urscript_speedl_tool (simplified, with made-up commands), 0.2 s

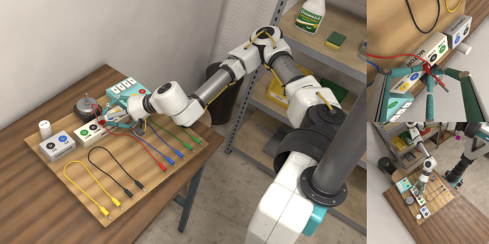R -146 907 804, -71 67 24, -64 -75 19, 18, tips 0 -21 199, 7 11 197, -7 10 197. Camera 1807, 10 74 67, 99 -13 0

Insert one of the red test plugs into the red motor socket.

speedl(in_tool([0.001, 0.033, -0.017, 0.00, 0.00, 0.00]), a=5)
rq_move(232)
set_thumb([0.000, 0.000, 0.000])
set_index([0.000, 0.000, 0.000])
set_middle([0.000, 0.000, 0.000])
